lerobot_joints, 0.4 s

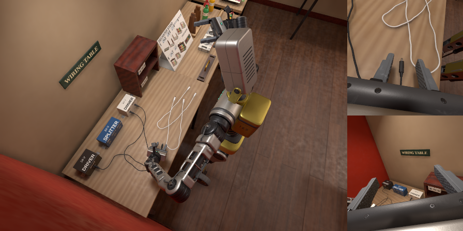R joints 83 51 -14 135 -97 76 39, 340 -126 598, 72 69 -7, 70 -72 2, 110. L joints 45 91 -91 105 -24 41 -117, 303 308 54, 21 -77 -60, -96 -27 0, 44. Torso joints 463. Base. Camera 27 625 1239, 24 -40 -88, -85 -53 1
{"right_j1.pos": 83.0, "right_j2.pos": 50.6, "right_j3.pos": -13.9, "right_j4.pos": 134.6, "right_j5.pos": -97.3, "right_j6.pos": 76.3, "right_j7.pos": 39.0, "right_grip.pos": 100, "left_j1.pos": 45.4, "left_j2.pos": 90.8, "left_j3.pos": -91.5, "left_j4.pos": 105.2, "left_j5.pos": -24.0, "left_j6.pos": 40.8, "left_j7.pos": -117.4, "left_grip.pos": 40, "t1.pos": 462.7, "forward.pos": 0.0, "left.pos": 0.0, "turn_left.pos": 0.0}

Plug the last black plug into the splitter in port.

{"right_j1.pos": 83.0, "right_j2.pos": 50.6, "right_j3.pos": -13.9, "right_j4.pos": 134.6, "right_j5.pos": -97.3, "right_j6.pos": 76.3, "right_j7.pos": 39.0, "right_grip.pos": 100, "left_j1.pos": 45.6, "left_j2.pos": 90.4, "left_j3.pos": -91.3, "left_j4.pos": 105.0, "left_j5.pos": -24.2, "left_j6.pos": 40.8, "left_j7.pos": -116.8, "left_grip.pos": 40, "t1.pos": 462.7, "forward.pos": 0.0, "left.pos": 0.0, "turn_left.pos": 0.0}
